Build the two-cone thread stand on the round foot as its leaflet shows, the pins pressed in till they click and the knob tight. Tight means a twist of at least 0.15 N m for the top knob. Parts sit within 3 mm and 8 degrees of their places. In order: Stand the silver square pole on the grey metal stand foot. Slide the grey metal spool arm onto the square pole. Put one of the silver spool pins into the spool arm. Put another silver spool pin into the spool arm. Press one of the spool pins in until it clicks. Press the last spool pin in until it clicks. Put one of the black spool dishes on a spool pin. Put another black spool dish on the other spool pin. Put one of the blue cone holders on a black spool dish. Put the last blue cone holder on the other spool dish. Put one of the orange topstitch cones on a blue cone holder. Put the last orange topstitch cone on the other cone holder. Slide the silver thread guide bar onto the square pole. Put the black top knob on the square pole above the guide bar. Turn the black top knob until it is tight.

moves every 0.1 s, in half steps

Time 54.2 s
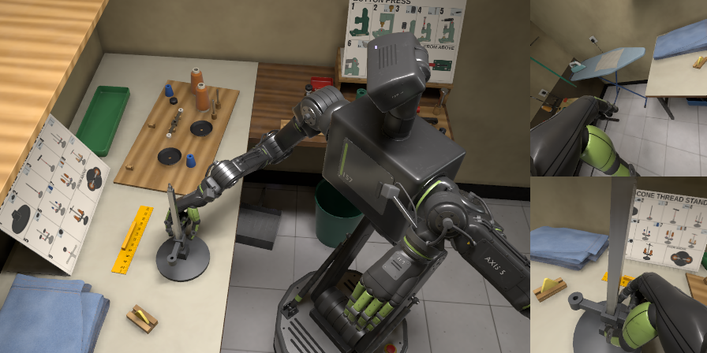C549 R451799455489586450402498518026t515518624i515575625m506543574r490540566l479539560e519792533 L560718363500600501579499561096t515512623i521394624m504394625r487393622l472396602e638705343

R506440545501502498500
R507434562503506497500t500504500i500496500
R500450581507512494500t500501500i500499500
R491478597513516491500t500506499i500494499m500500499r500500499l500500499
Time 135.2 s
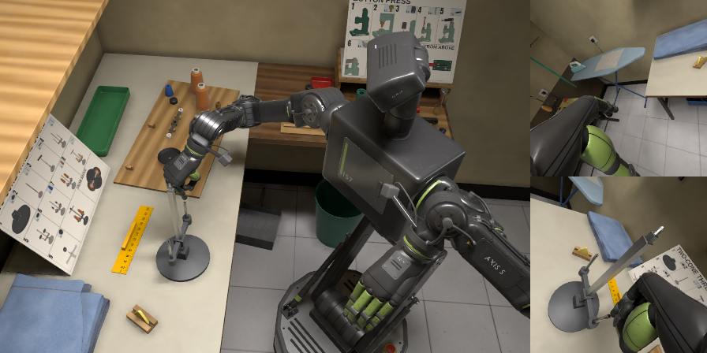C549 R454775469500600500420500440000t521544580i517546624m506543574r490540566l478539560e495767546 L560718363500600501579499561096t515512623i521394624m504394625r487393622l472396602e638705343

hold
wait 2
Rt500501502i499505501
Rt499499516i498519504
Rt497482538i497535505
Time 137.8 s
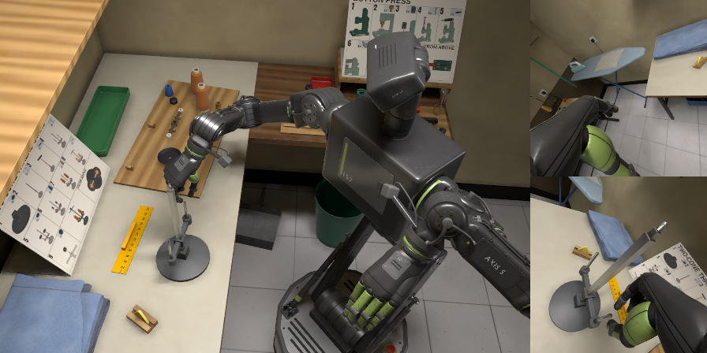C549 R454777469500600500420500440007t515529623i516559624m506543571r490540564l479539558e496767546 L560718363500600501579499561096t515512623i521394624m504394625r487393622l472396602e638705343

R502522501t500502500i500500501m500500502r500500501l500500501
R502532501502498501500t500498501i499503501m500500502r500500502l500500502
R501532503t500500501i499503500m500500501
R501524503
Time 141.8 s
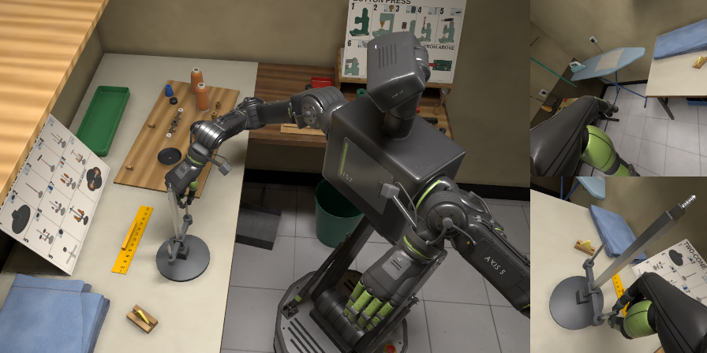C549 R454784469500600500421500439000t515536625i516555626m506544574r490540566l478539559e499770547 L560718363500600501579499561096t515512623i521394624m504394625r487393622l472396602e638705343

hold
Rt501509497i501492497m500500497r500500497
Rm500500497r500500497l501501497
Rt501508498m500500497
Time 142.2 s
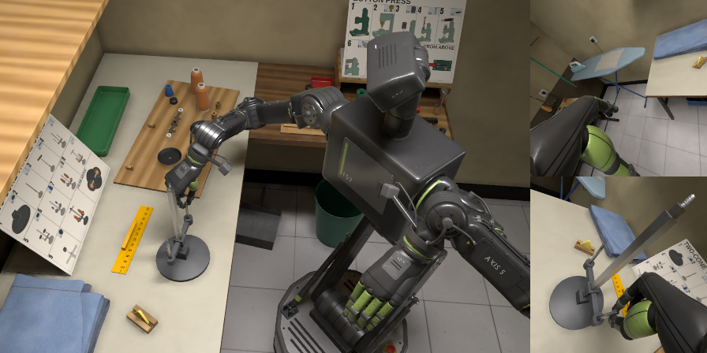C549 R454784469500600500421500439000t515537624i516555626m506544571r491540562l479539556e499770547 L560718363500600501579499561096t515512623i521394624m504394625r487393622l472396602e638705343

Rm500500497r500500497l500500498
Rm500500497r499501498l500501498
R502494501
R502488501i501492498m500500497r500501499l500501499
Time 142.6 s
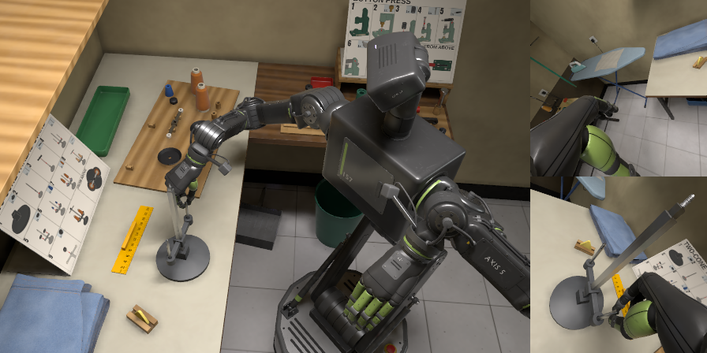C549 R454784469500600500421500439000t515537624i516555626m506544566r490541559l479540553e499770547 L560718363500600501579499561096t515512623i521394624m504394625r487393622l472396602e638705343

R502486501
R501486503m500501499r500501499l500501499
R502498501
Ri502491497r499501499
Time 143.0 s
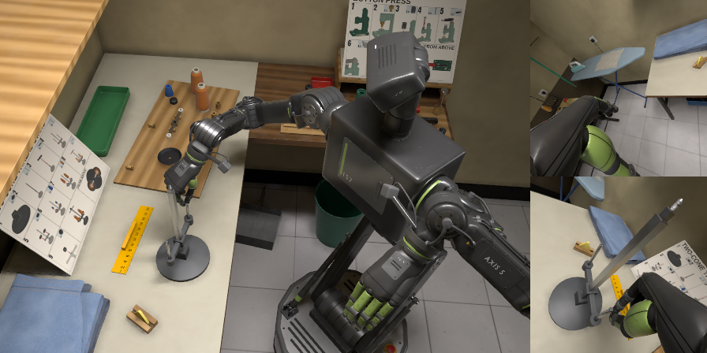C549 R454783469500600500421500439000t516540624i517552625m506545565r490542558l478541552e499769547 L560718363500600501579499561096t515512623i521394624m504394625r487393622l472396602e638705343

Ri501494498
hold
hold
Ri501494498
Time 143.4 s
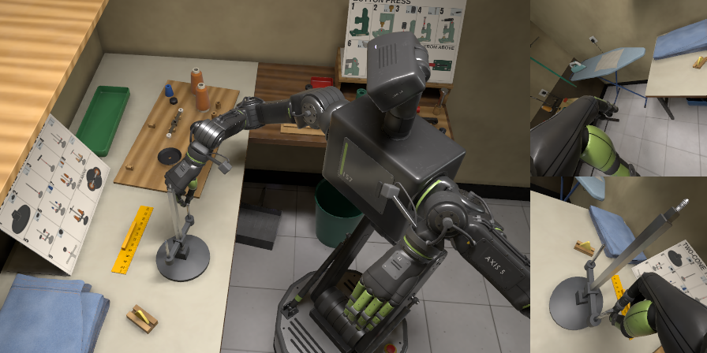C549 R454783469500600500421500439000t515540624i517551625m506545565r490542557l478542552e499769547 L560718363500600501579499561096t515512623i521394624m504394625r487393622l472396602e638705343

hold
Rt500502500i500497499
Rm500499501r500500501l500499501
R500492504t500503499m500499502r500500502l501499502
R499482508i501496499m500499502
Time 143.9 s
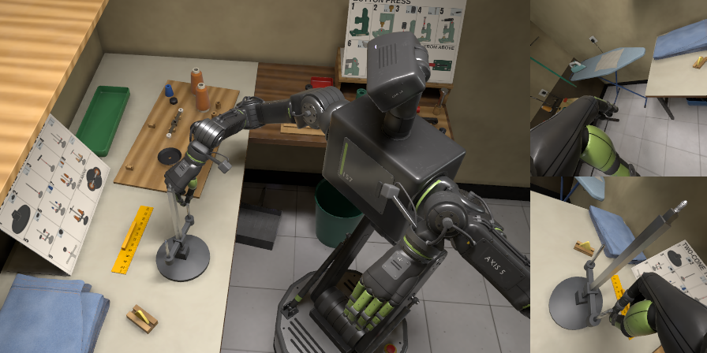C549 R454782470500600500421500439000t515540624i517552625m506544566r490542559l479541554e499769547 L560718363500600501579499561096t515512623i521394624m504394625r487393622l472396602e638705343

R499470513m500500502r500500502
R504464515l500500501
R508462517
R509466515
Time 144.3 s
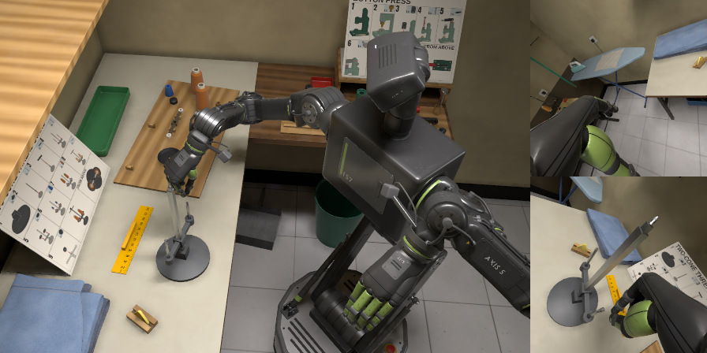C549 R454776472500600500421500439000t515540624i517551626m506544568r490542560l478541555e497766549 L560718363500600501579499561096t515512623i521394624m504394625r487393622l472396602e638705343

R507476510
hold
Ri500497499
R499498502t500503499
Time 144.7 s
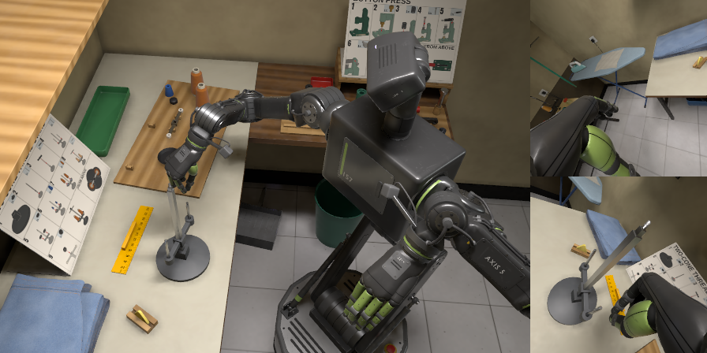C549 R454773474500600500421500439000t515540624i517551626m506544568r490542560l478541555e496764549 L560718363500600501579499561096t515512623i521394624m504394625r487393622l472396602e638705343

hold
R502498501t500501500i500500499
Rt500490502i499514503m500500501r500499500
Rt500474503i498534503m500500503r500499501l501499501
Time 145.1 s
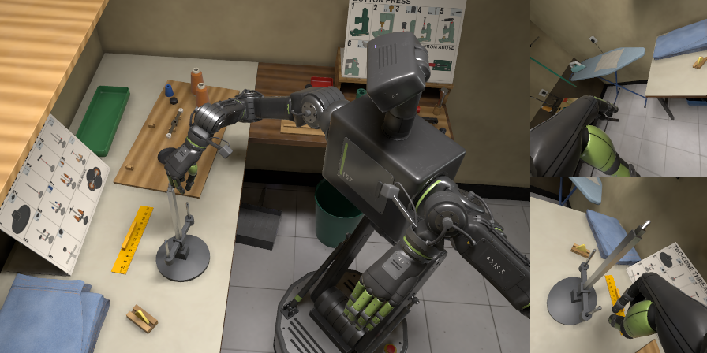C549 R454773474500600500421500439003t515534625i516561628m506544568r490541560l478540555e496764549 L560718363500600501579499561096t515512623i521394624m504394625r487393622l472396602e638705343

Rt500456500i499546499m500500505r500498503l501499502
Rt501463498m500500502r500499505l500499504
Rt501477497m500500502l500499504
Rt500488497i500509497m500500503l500500502
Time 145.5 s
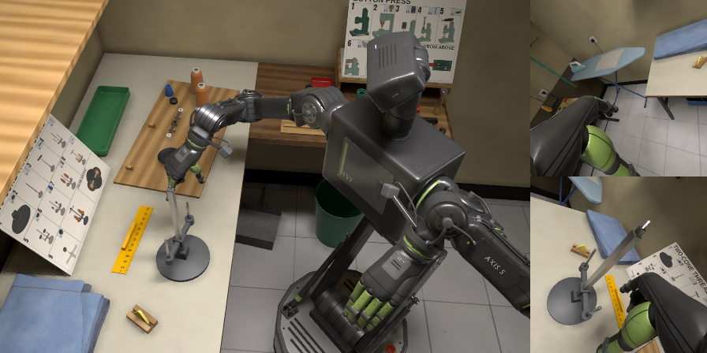C549 R454773474500600500421500439065t516492624i515601625m506544572r490540565l478539559e496764549 L560718363500600501579499561096t515512623i521394624m504394625r487393622l472396602e638705343

Rr500500501
hold
R499498502496500498500t500513501i500491500
R495500502493498492500t500516500i500488501
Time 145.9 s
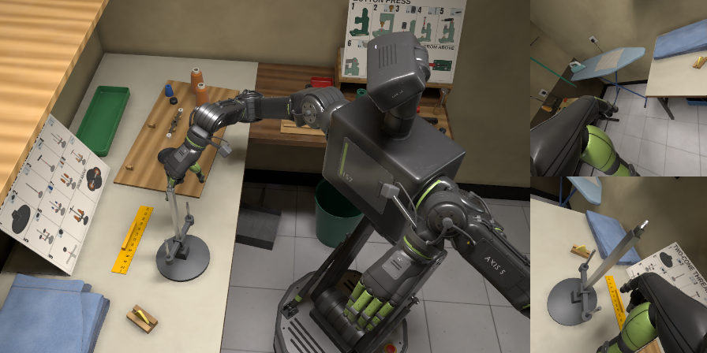C549 R454773474500600499421500439065t515492624i515600625m506544575r490540566l478539559e497765549 L560718363500600501579499561096t515512623i521394624m504394625r487393622l472396602e638705343

R491504505487496485500t500515496i500489498
R487508505480496480500t500511490i500490489
R482510505478494477500t501511484i501488482
R480510504476492476500t501510487i501490485
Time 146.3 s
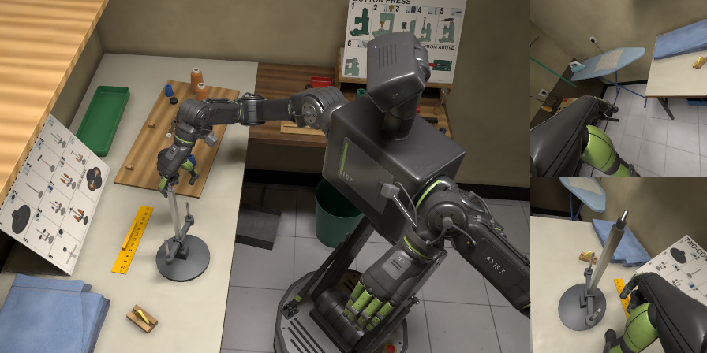C549 R451775474518597485424504435033t517514611i516579611m506544575r490540566l478539559e499768549 L560718363500600501579499561096t515512623i521394624m504394625r487393622l472396602e638705343

R480512504474492475500t501512492i501491493
R482512505475494473500t500510498i501490499
R485512504477494474500t501511499i502488500
R488512503476494476500i501495500
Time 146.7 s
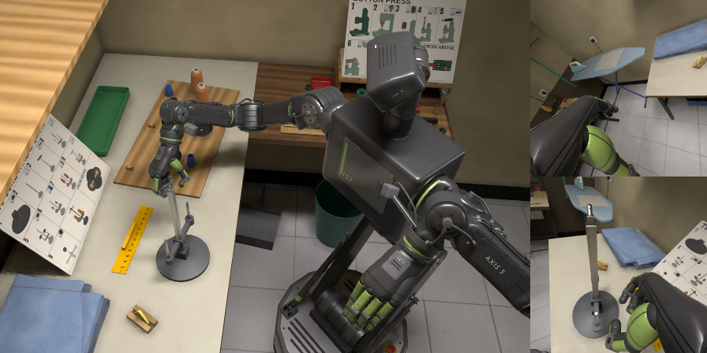C549 R447778474538587469428506431013t517527606i518566608m506544575r490540566l478539559e499771546 L560718363500600501579499561096t515512623i521394624m504394625r487393622l472396602e638705343

R489512504474494475500t501505500i501496500
R490512502475492473500t499494500m500500499
R493512501475492473500t499494500i500498500
R496514500477494474500t500501500
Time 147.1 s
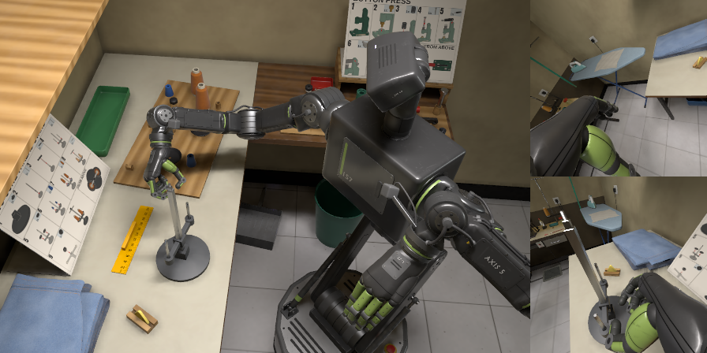C549 R446780474554572457433506426014t517525606i518564608m506544574r490540566l478539559e498774541 L560718363500600501579499561096t515512623i521394624m504394625r487393622l472396602e638705343

R497514501476494476500t501503500
R499514502474492475500t501504500m500500501
R502512501475492473500t500501499i500498499
R503514499477494474500t500501500i499500500
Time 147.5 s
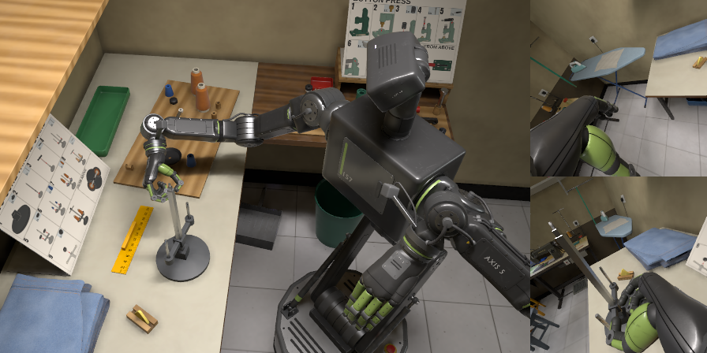C549 R445782474571548448439505421010t518529606i518563607m506544574r490540566l478539559e497776535 L560718363500600501579499561096t515512623i521394624m504394625r487393622l472396602e638705343

R503514499477494474500t500501499i500499499m500500499
R503512499475492473500t500501500i500501500m499500500
R506512496476492476500t500501500
R516514490479494478500
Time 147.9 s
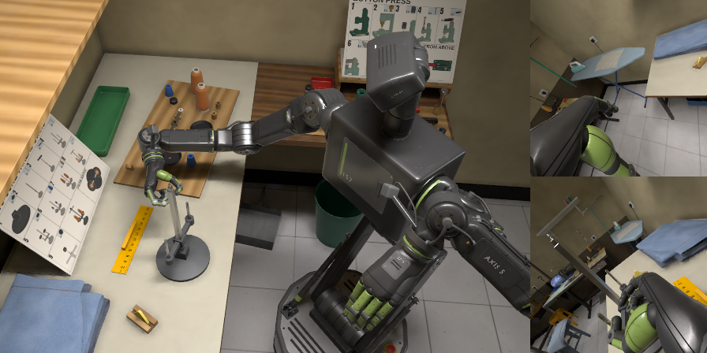C549 R446785473581524446444502417008t517530606i518564607m506544574r490540566l478539559e495778529 L560718363500600501579499561096t515512623i521394624m504394625r487393622l472396602e638705343

R527514484484496482500
R535510481491498491500m501500500
R532504484496500498500
R518500490
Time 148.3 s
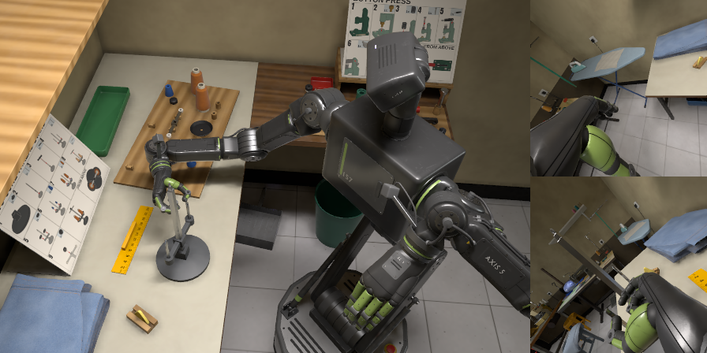C549 R452786469583515446445500416008t517530606i518564607m506544574r490540566l478539559e499783526 L560718363500600501579499561096t515512623i521394624m504394625r487393622l472396602e638705343

hold
hold
hold
hold
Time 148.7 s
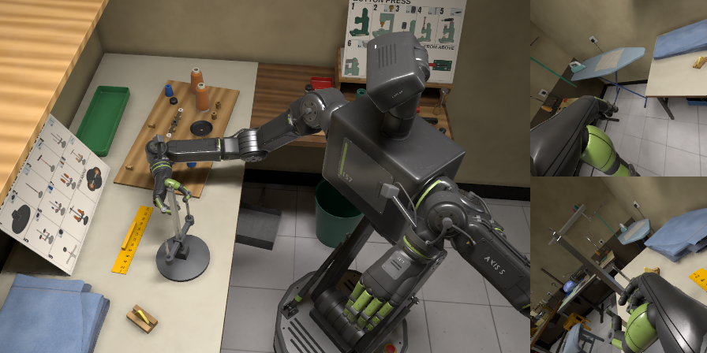C549 R453787469583515446445500416008t517530606i518564607m507544574r490540566l478539559e500783526 L560718363500600501579499561096t515512623i521394624m504394625r487393622l472396602e638705343

R509496500
R515496496
R516496494
R513496495
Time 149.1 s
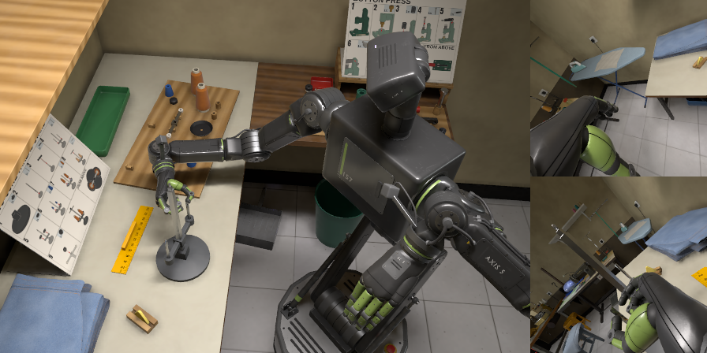C549 R455786468583515446445500416008t517530606i518564607m507544574r490540566l478539559e502784527 L560718363500600501579499561096t515512623i521394624m504394625r487393622l472396602e638705343

R510498498
hold
hold
Rt500505500i500496500
hold
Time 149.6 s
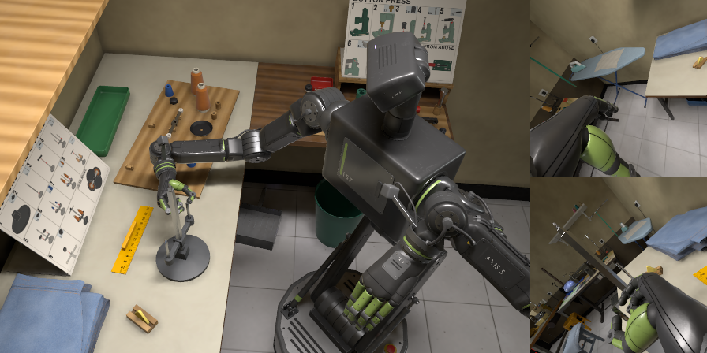C549 R456786468583515446445500416008t517530606i518564607m507544574r490540566l478539559e502785527 L560718363500600501579499561096t515512623i521394624m504394625r487393622l472396602e638705343

Ri500495500
Ri501495500
Rt500501500i501495500
Rt500501500i501495500
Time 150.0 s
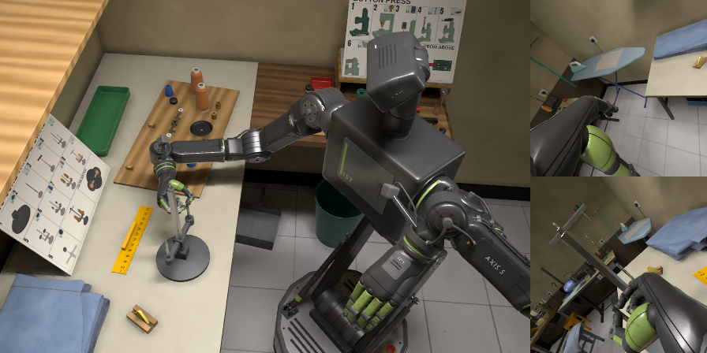C549 R456786468583515446445500416000t517535606i519557608m507544574r490540566l478539559e502785527 L560718363500600501579499561096t515512623i521394624m504394625r487393622l472396602e638705343

Rt500502500i500495500
Rt500503500i500496500
Rt500501499i500499499
Rt501504497i501497497m500500497r500500497l501500498
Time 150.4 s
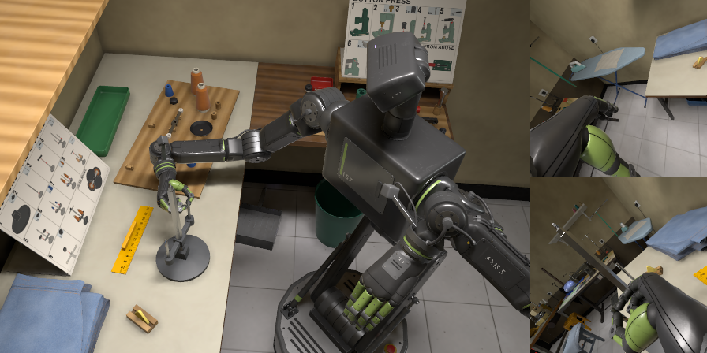C549 R456786468583515446445500416000t517536607i519554609m507544574r490540566l478539559e502785527 L560718363500600501579499561096t515512623i521394624m504394625r487393622l472396602e638705343

Ri501496497
Rt501505497i501495497m500500497r500500497l501501497
Rm500500497r500500497
Rm500500497l500500498
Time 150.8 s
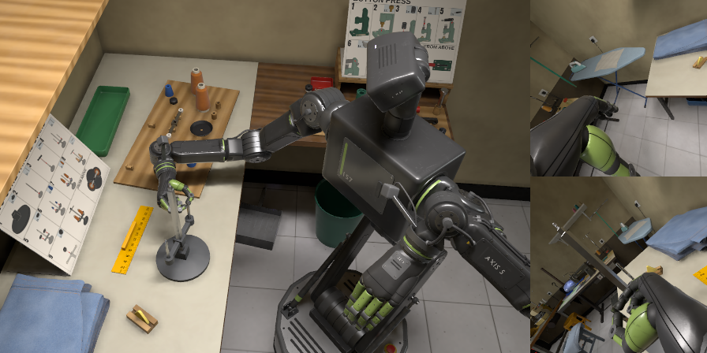C549 R456786468583515446445500416000t518536606i519554608m507544571r490540563l479540556e502785527 L560718363500600501579499561096t515512623i521394624m504394625r487393622l472396602e638705343

Rm500500497r500500497l500500498
hold
Rm500500497r500501497l500501498
hold
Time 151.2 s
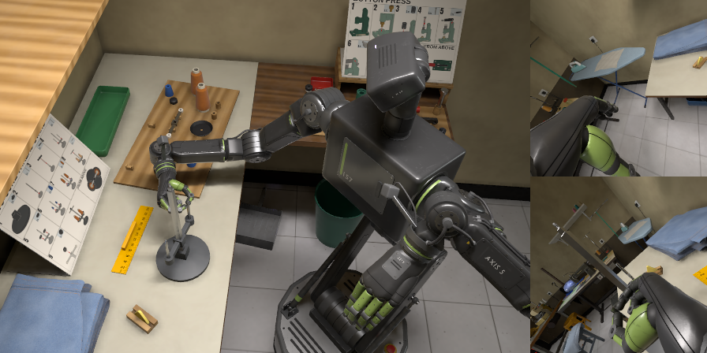C549 R456786468583515446445500416000t518536606i519554608m507544567r490540559l479540554e502785527 L560718363500600501579499561096t515512623i521394624m504394625r487393622l472396602e638705343

R497498501m500500497r500501498l500501498
R493498501
R490498502m500501498r500501499l500501498
R492496503
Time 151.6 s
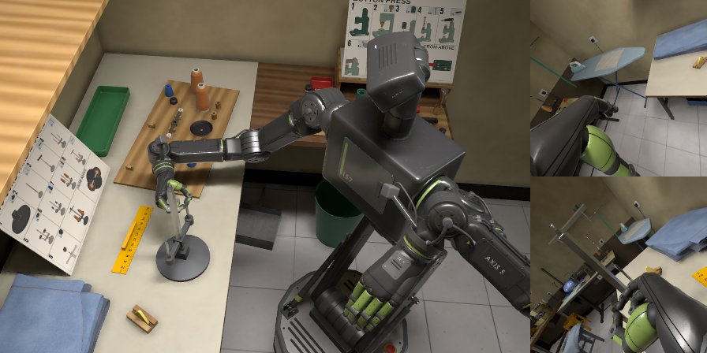C549 R454786468583515446445500416000t518536606i519554608m507544564r490541557l478542551e501784527 L560718363500600501579499561096t515512623i521394624m504394625r487393622l472396602e638705343

hold
Rr499501499
R504494500
R504490500
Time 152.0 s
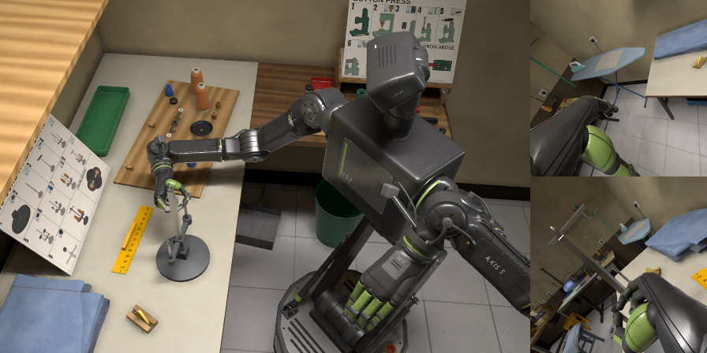C549 R454786468583515446445500416000t518536606i519554608m507545563r490542556l478542551e501784526 L560718363500600501579499561096t515512623i521394624m504394625r487393622l472396602e638705343

R502488501
R502488501
R502488501
R502490501
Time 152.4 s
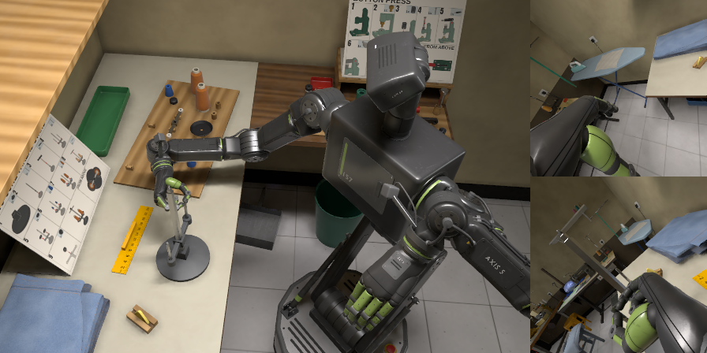C549 R454784468583515446445500416000t518536606i519554608m507545563r489542556l478542551e501784527 L560718363500600501579499561096t515512623i521394624m504394625r487393622l472396602e638705343

hold
hold
hold
R500490500
R500484500
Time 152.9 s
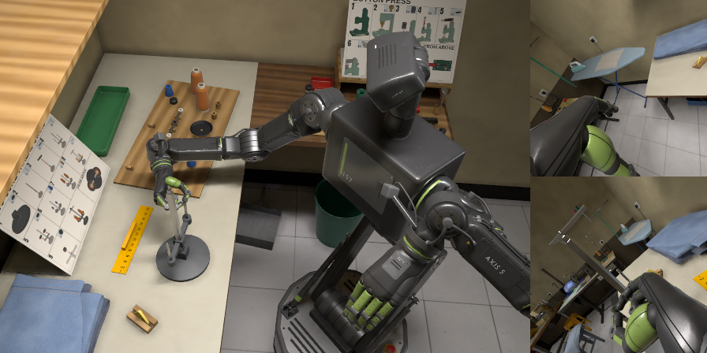C549 R454783468583515446445500416000t518536606i519554608m507545563r489542556l478542551e500784527 L560718363500600501579499561096t515512623i521394624m504394625r487393622l472396602e638705343

R501484498503500499500
R501488498
R501492498503500499500
R501494498505500498500
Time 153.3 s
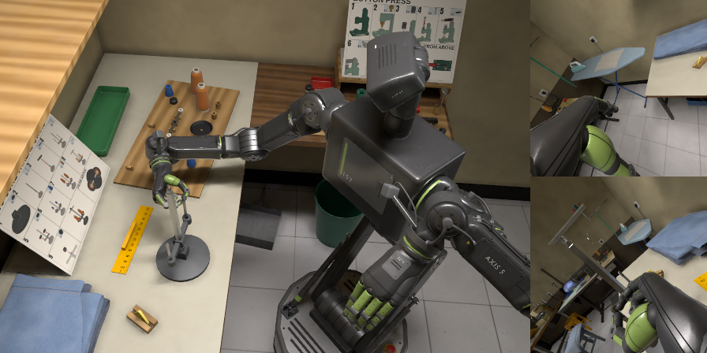C549 R453781467583516446445502416000t518536606i519554608m507545563r489542556l478542551e500783527 L560718363500600501579499561096t515512623i521394624m504394625r487393622l472396602e638705343

R501494498505500498500
R501492498505500498500
R501492498505500498500
R501494498503500497500
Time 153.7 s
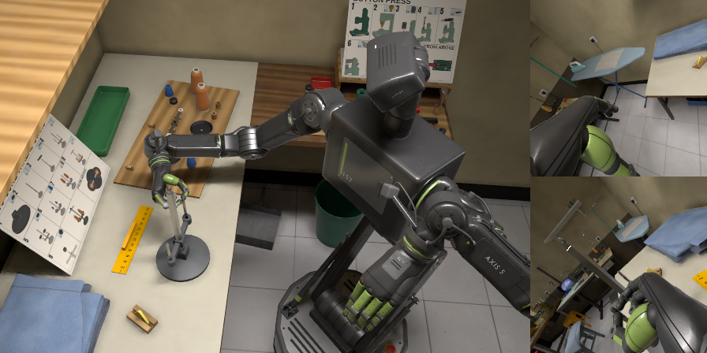C549 R453780467583516447445507417000t518536606i519554608m507545563r489542556l478542551e499782528 L560718363500600501579499561096t515512623i521394624m504394625r487393622l472396602e638705343

hold
hold
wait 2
R503500499
R503504499498500499500
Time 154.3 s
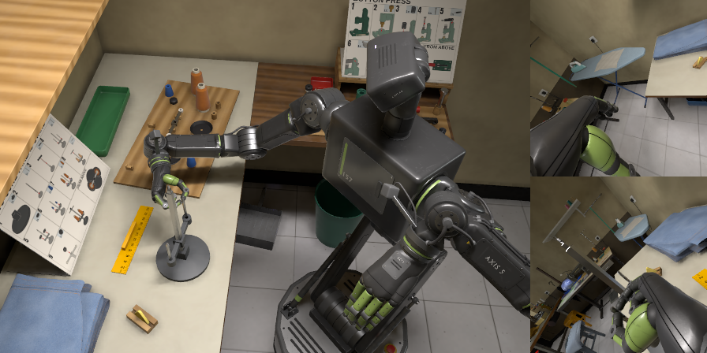C549 R453780467583516447445508417000t518536606i519554608m507545563r489542556l478542551e499782528 L560718363500600501579499561096t515512623i521394624m504394625r487393622l472396602e638705343

R503506499
R502508501
R502510501
R504508502
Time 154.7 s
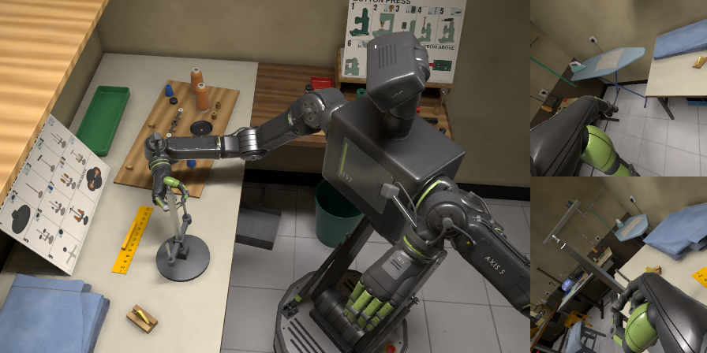C549 R453782466583515447445507417000t518536606i519554608m507545563r489542556l478542551e499783527 L560718363500600501579499561096t515512623i521394624m504394625r487393622l472396602e638705343

R503504503497500501500
R503502503
R503500503497500501500
R503500503497500501500
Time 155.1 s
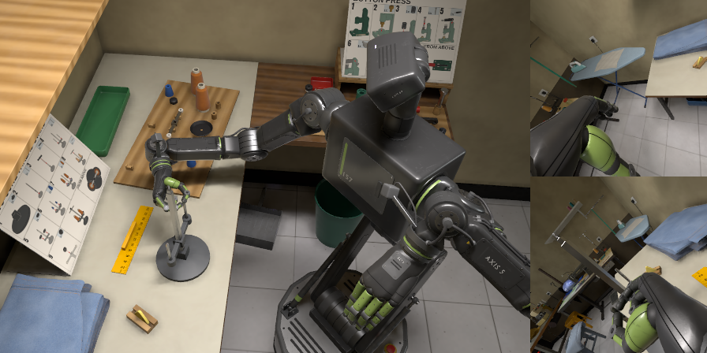C549 R453783467583515447445506416000t518536606i519554608m507545563r489542556l478542551e500783527 L560718363500600501579499561096t515512623i521394624m504394625r487393622l472396602e638705343

R503502503497500501500
R503502503497500501500
R503500503497500501500
R503500503497500501500
